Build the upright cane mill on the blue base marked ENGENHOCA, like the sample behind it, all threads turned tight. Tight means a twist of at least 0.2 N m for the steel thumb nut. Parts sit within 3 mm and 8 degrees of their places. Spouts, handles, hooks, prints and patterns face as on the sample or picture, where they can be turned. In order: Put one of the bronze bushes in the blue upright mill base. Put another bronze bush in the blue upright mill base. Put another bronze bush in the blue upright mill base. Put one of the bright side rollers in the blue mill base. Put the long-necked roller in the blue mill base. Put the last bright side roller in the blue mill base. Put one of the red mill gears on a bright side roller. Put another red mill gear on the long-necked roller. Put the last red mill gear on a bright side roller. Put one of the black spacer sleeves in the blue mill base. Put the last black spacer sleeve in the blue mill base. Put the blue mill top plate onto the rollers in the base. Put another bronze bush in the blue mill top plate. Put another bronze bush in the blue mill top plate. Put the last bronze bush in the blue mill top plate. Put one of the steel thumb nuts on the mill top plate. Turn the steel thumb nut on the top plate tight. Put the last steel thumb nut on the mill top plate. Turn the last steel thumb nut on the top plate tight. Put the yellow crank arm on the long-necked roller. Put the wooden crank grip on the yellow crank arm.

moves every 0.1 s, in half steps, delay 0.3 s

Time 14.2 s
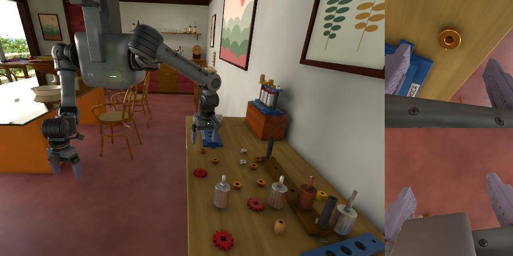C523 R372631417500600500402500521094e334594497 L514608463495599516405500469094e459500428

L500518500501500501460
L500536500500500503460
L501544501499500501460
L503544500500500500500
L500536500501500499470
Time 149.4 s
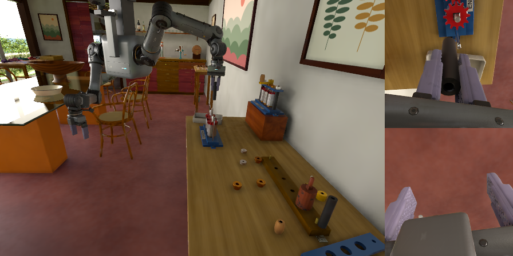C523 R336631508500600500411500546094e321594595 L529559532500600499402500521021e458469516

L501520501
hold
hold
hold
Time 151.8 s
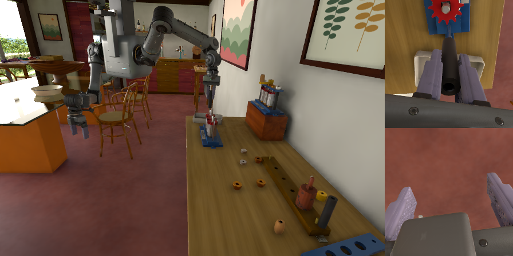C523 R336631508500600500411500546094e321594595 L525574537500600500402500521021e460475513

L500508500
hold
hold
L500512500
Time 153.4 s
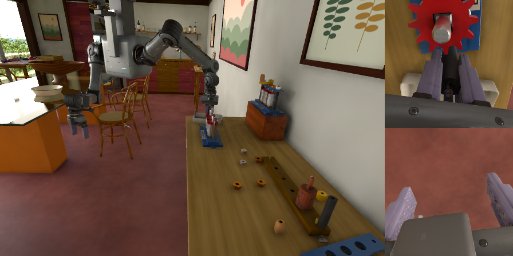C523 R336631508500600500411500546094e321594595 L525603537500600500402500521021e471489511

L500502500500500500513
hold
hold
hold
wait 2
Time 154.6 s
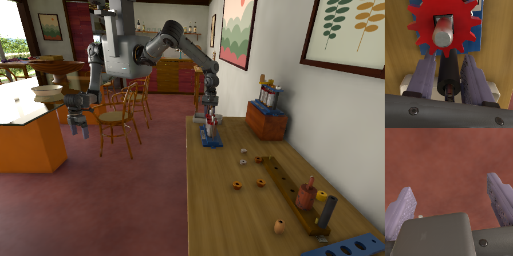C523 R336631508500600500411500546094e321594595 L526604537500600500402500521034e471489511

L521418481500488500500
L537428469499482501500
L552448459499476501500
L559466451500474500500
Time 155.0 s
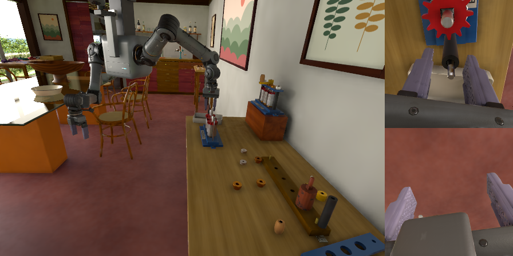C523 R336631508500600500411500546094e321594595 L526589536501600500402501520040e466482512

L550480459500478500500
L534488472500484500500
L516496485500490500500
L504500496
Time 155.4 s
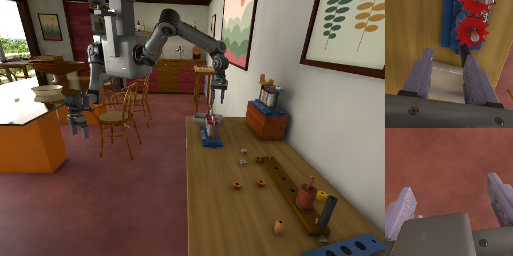C523 R336631508500600500411500546094e321594595 L537577527500600500400500503040e468477516

hold
hold
hold
hold
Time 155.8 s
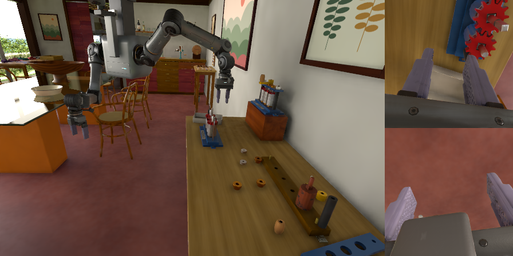C523 R336631508500600500411500546094e321594595 L541576523500600500400500495040e472477518

B500504498
B499511494
B498519490
B497526487
B496533483
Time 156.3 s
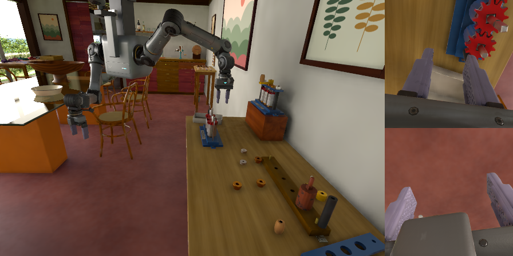C523 R336631508500600500411500546094e322594595 L542576522500600500400500495040e472477518

B495540479
B495546476
B494551474
B494556471
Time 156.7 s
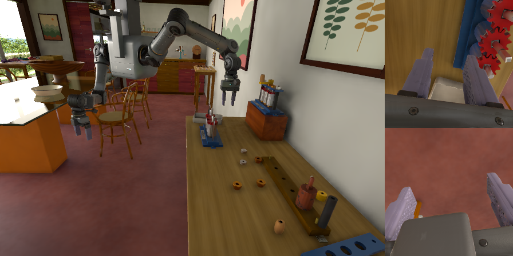C523 R343631506500600500413500550094e331594593 L549576510500600500400500500040e478477510

B494560468
B494564467
B493566466
B493568465
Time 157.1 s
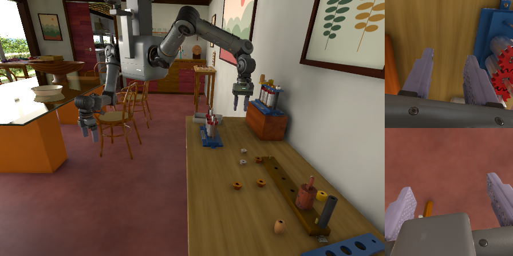C523 R356631501500600500418500557094e351594589 L562576487500600500400500508040e490477494

B493569464
B494569464
B494568464
B494567465
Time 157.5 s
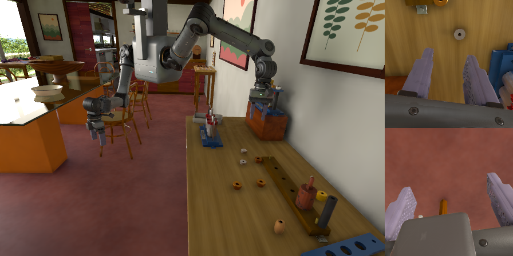C523 R372631492500600500425500566094e375594581 L575576457500600500402500519040e504477472

B493565466
B493561468
B494557470
B495553472
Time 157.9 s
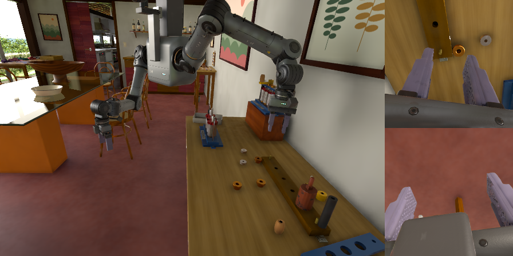C523 R386631481500600500433500574094e399594569 L584576424500600500405500530040e515477446

B495547475
B495541479
B496535482
B497528485
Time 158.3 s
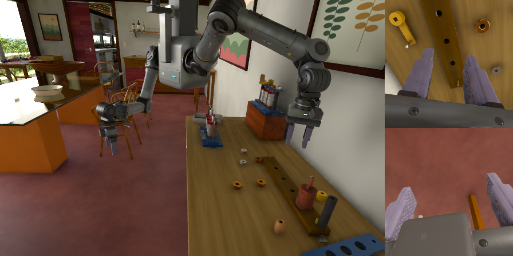C523 R397631472500600500440500580094e419594558 L589575396500600500408500538040e523477424

B498521489
B498513493
B499506497
hold
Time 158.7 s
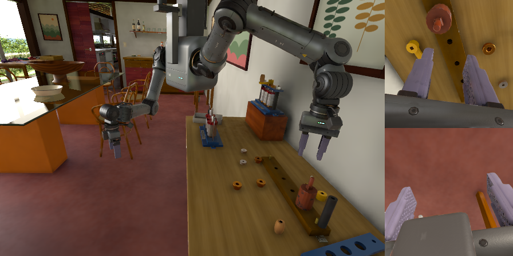C523 R403631465500600500444500583094e431594549 L591575380500600500410500543040e526477411

hold
hold
hold
L506502479500494500500
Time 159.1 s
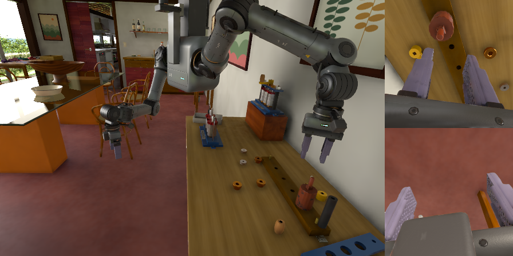C523 R404631465500600500445500583094e433594547 L591576378500600500410500544040e527477407

L513506457500488500500
L519514436500482500500
L523522423500476500500
L521532421500476500500
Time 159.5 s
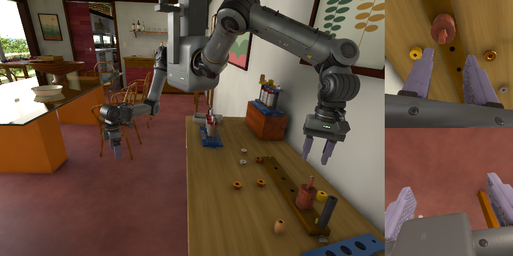C523 R404631465500600500445500583094e433594548 L592576375500600500409500541040e528477407

L518540431499480499500
L511544456499486499500
L506540481
L501524496
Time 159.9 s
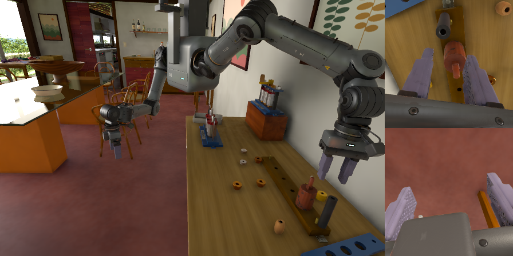C523 R404631465500600500445500583094e433594548 L596582358500600501403499525040e541483406

hold
hold
hold
hold
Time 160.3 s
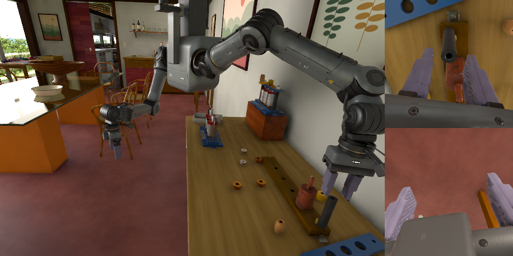C523 R404631465500600500445500583094e433594548 L597589354500600500402500521040e546490405

hold
hold
L501500501
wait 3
L500520500
L500542500
L499554501
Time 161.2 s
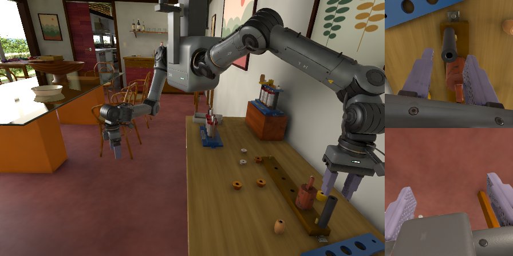C523 R404631465500600500445500583094e433594548 L597588355500600500402500521040e546490405

L499556501
L500546500
L501532501
L500516500
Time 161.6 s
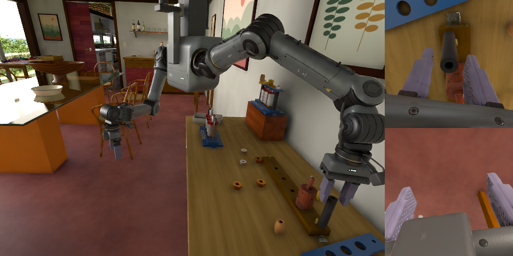C523 R404631465500600500445500583094e433594548 L597596355500600500402500521040e547494404

hold
L500500497
hold
L500500500500500500470
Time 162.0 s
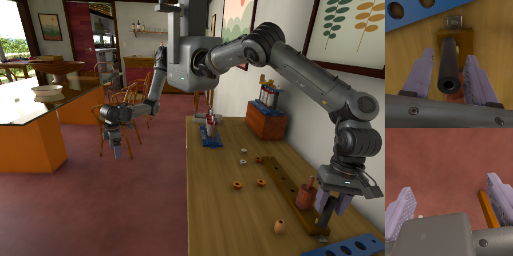C523 R404631465500600500445500583094e433594548 L597604355500600500402500521040e548498403

hold
hold
hold
hold
hold
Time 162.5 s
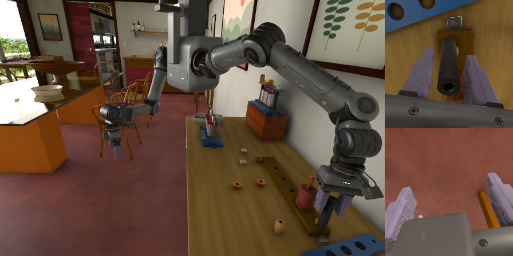C523 R404631465500600500445500583094e433594548 L597604355500600500402500521040e548498403

hold
hold
L500474500
L497444503
L489420512
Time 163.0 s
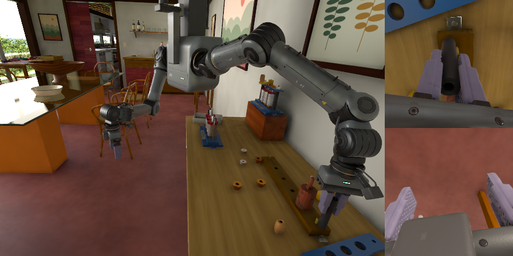C523 R404631465500600500445500583094e433594548 L597604355500600500402500521021e548498403

L482406525
L473404538e451424520
L466410548501498501500
L462414552
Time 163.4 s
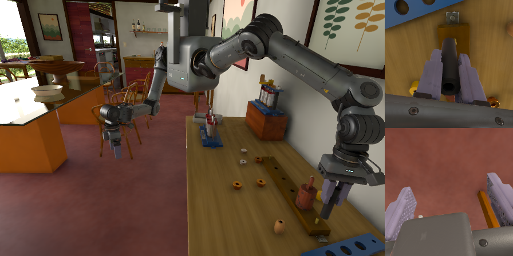C523 R404631465500600500445500583094e433594548 L596593356500600500402500522021e544491404

L463418551
L470436543
L476458535
L487480520
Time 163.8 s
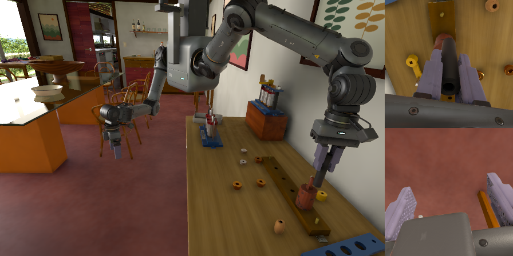C523 R404631465500600500445500583094e433594548 L589572365500600499402500521021e532475409

hold
hold
hold
B500499500
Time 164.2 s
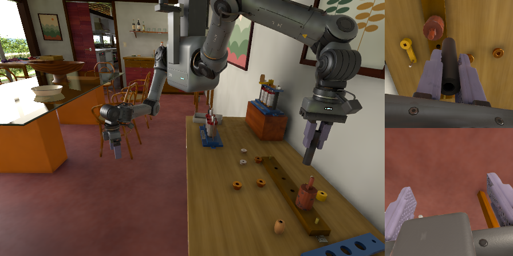C523 R404631465500600500445500583094e433594548 L584562373500600500402500521021e523468413

B499495500
B498487500
B496478500
B494469499
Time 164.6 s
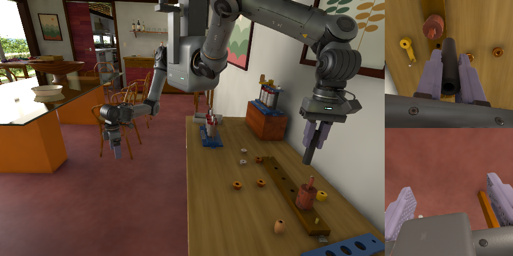C523 R404631465500600500445500583094e433594548 L584562373500600500402500521021e523468413

B493460499
B492453499
B490447499
B489442499
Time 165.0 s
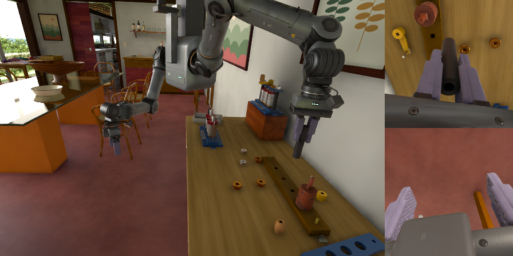C523 R400631475500600500445500583094e430594556 L579562383500600500402500521021e520468422

L500500503 B489438499
B489436499
B489435499
B488435499
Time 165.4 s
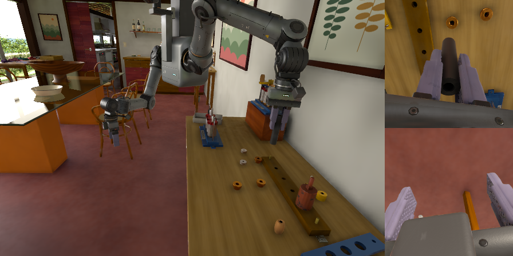C523 R389631499500600500445500584094e420594578 L569562406500600500402500521021e510468443

B488435498
B489438498
B490442499
B490447499
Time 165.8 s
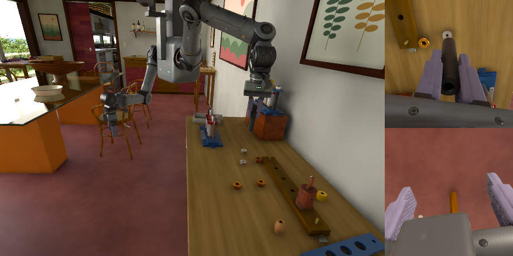C523 R377631526500600500445500584094e409594605 L557562433500600500402500521021e498468470

B491453499
B493460500
B495468500
B496477499
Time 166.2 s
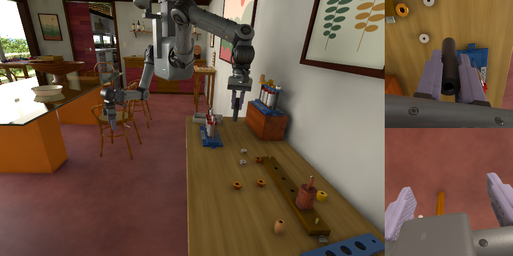C523 R367631551500600500446500584094e398594630 L546562456500600500402500522021e487468495

B497486499
hold
hold
hold
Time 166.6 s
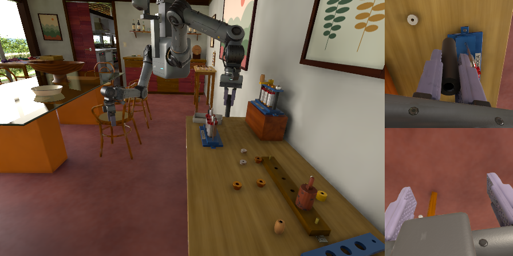C523 R361631563500600500446500584094e392594644 L540562468500600500402500522021e481468509

hold
hold
L488496519
L473488535
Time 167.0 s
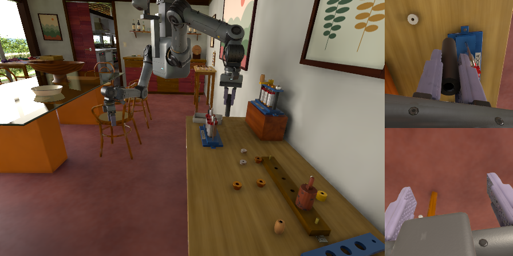C523 R362631563500600500446500584094e392594646 L541562468500600500402500522021e480468510

L458484554
L450488565501498499500
L458512557
L470538541
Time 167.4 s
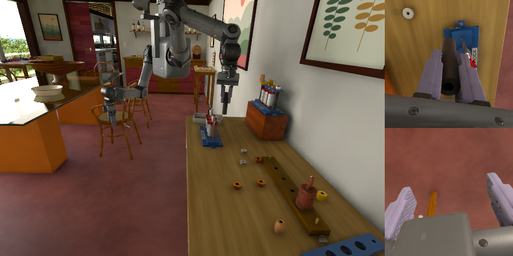C523 R362631563500600500446500584094e392594646 L536560474500600500402500522021e476466511

L485544522
L496536507
L500520500
L501506499
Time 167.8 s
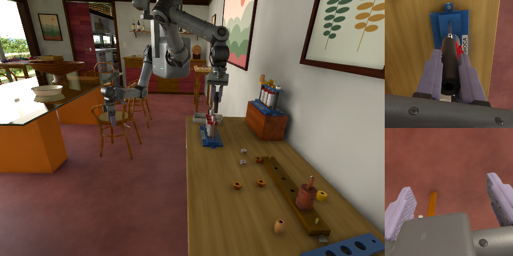C523 R361631563500600500446500584094e392594646 L528565485501600500402501521021e463466513

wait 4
L501500499
hold
hold
hold
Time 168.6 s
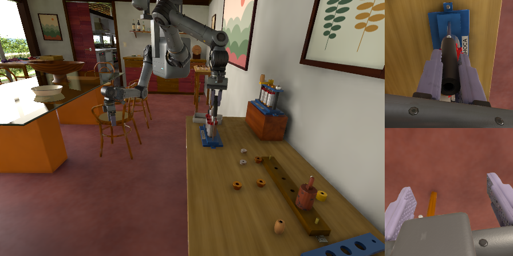C523 R362631563500600500446500584094e392594646 L528568485501600500402500521021e463468511

L499502499
L499506499499500501500
L500508497
L500510500
L500510500
L500510500
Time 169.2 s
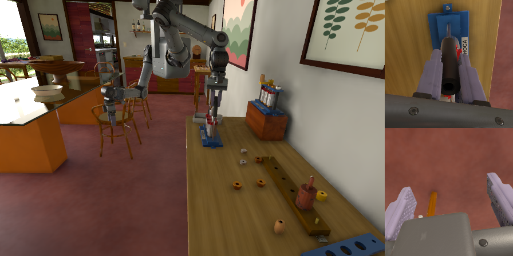C523 R362631563500600500446500584094e392594646 L528569485500600500402500521021e464469511

L500510500
L500510500
L500510500
L500510500
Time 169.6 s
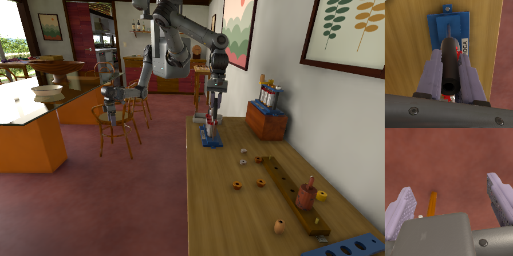C523 R362631563500600500446500584094e392594646 L528572485500600500402500521021e464470510

L500510500
L500510500
L500510500
L500510500
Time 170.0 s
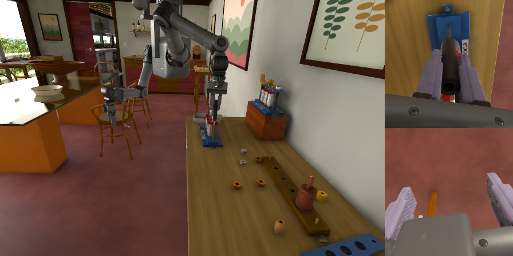C523 R362631563500600500446500584094e392594646 L528574485500600500402500521021e465471509

L500508500
hold
hold
hold
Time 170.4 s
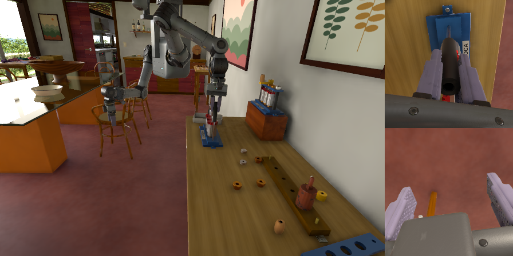C523 R362631563500600500446500584094e392594646 L528576485500600500402500521021e465472508

L500512500
L500528500
L500546500e512518487
L500562500e516524482
L500570500
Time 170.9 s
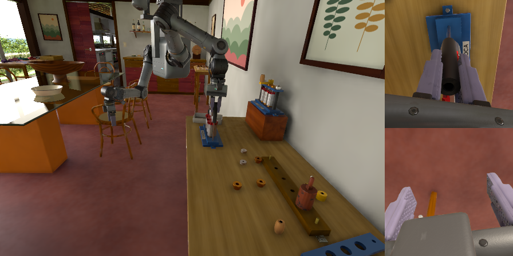C523 R362631563500600500446500584094e392594646 L528577485500600500402500521021e465473508

L500568500
L500562500
L500552500
L499538501
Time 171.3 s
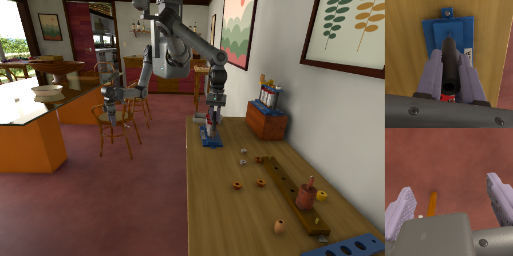C523 R362631563500600500446500584094e392595646 L528590485500600500402500521021e469478504

L500522500
L500510500
hold
hold
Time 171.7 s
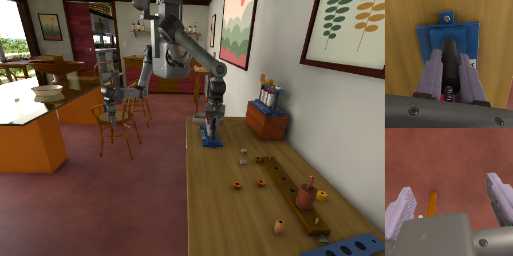C523 R362631563500600500446500584094e392595646 L528602485500600500402500521021e472485500

L500500500500500500513
hold
hold
hold
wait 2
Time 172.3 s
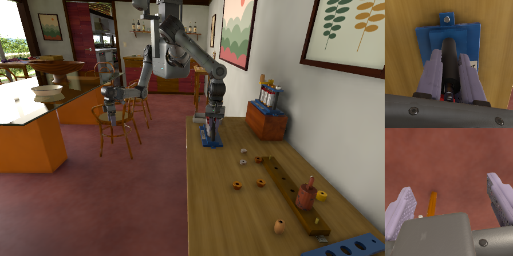C523 R362631563500600500446500584094e392595646 L528603485500600500402500521021e472485500

hold
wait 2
L500474500500500500525
L501444499
L503418491501504499500
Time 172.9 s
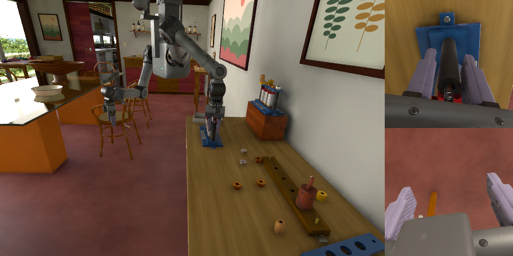C523 R362631563500600500446500584094e392595646 L528603485500600500402500521034e472485500

L505408486501510499500
L513428468503522500500
L522458453503532500500e521492501
L528486447503536500500
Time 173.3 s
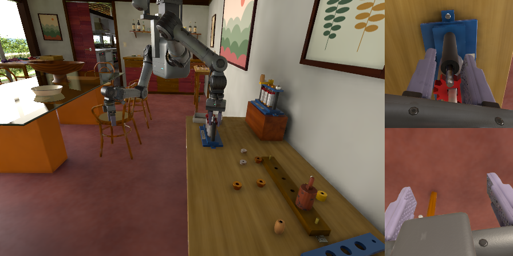C523 R362631563500600500446500584094e392595646 L528592484500600500403500522036e469480503

L526506445503536500500
L525516444504536498500
L525518447503536497500
L520516458501528499500
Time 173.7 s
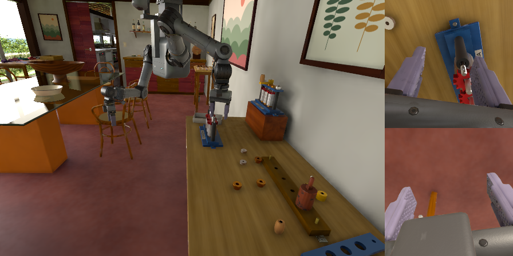C523 R362631563500600500446500584094e392594646 L533581475501600502410500543059e471478504

L513512471500520500500
L507508484
hold
L500500500499500499500
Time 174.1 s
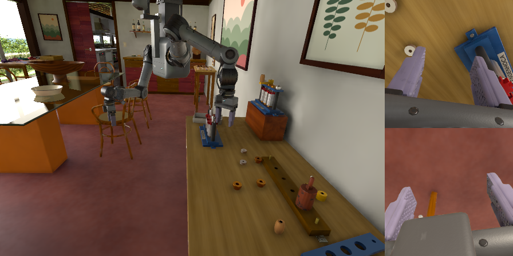C523 R362631563500600500446500584094e392594646 L538585464503600504424499564059e478484500

hold
hold
B500501500
B500505500
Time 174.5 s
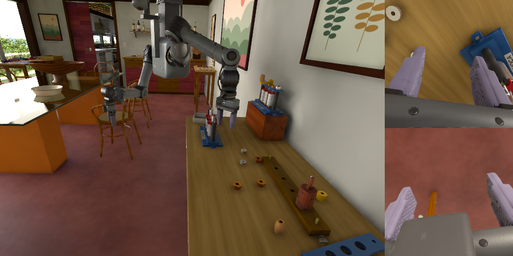C523 R362631563500600500446500584094e392594646 L539586462503600503427500568059e479486499

B501513500
B502522500
B502530501
B502538501
